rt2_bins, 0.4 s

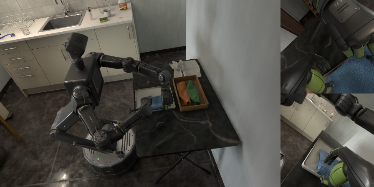R 415 -137 47, 0 34 -94, -4 94 34, 34, tips 15 22 124, 23 71 125, 6 72 126, -10 41 65, -22 39 60. L 550 -126 47, -2 35 -94, -4 94 35, 35, tips 15 -22 124, 24 -72 125, 6 -71 125, -10 -41 66, -21 -39 60. Base. Camera 527 -1086 1029, -10 74 -66, 99 0 -15

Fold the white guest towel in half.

0 128 124 145 113 129 128 163 128 128 128 128 128 128 128 128 128 128 128 128 128 128 128 128 124 145 112 127 128 164 128 128 128 128 128 128 128 128 128 128 128 128 128 128 128 128 128 128
